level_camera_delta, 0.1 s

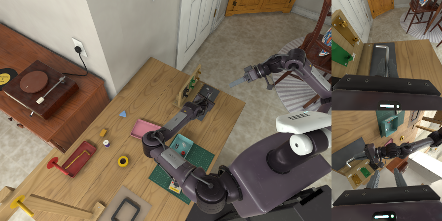R 340 854 636, -78 61 -11, -43 -66 -62, 40. L 267 1096 713, 37 62 69, 80 16 -57, 9. Base. Camera 1932, 1 87 49, 100 -1 0

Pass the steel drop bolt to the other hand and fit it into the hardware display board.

R485512497500500501500 L484462471509521514491 B500500500
